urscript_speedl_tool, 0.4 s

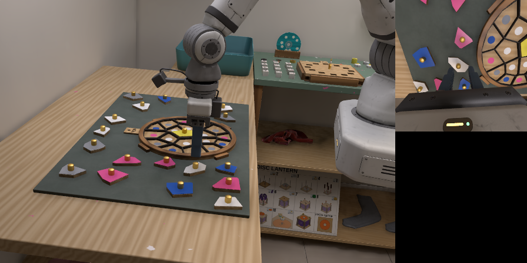R 24 383 815, 0 100 1, 3 -1 100, 32. Camera 447, 3 39 92, 100 -7 0

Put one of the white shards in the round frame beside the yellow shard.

speedl(in_tool([-0.003, -0.015, 0.027, 0.00, 0.00, 0.00]), a=5)
rq_move(180)
